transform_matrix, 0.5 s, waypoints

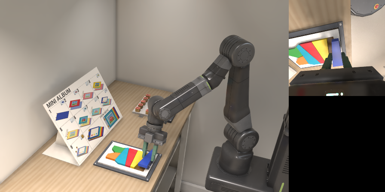R 410 271 52, 3 29 -96, -99 12 1, 30. Base. Camera 111 1247 906, 28 -83 -48, -94 -35 5
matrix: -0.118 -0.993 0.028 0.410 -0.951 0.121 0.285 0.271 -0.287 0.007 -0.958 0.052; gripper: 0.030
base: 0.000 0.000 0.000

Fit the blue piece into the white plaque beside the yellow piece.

matrix: -0.103 -0.994 0.025 0.410 -0.951 0.106 0.291 0.271 -0.292 0.006 -0.956 0.046; gripper: 0.020
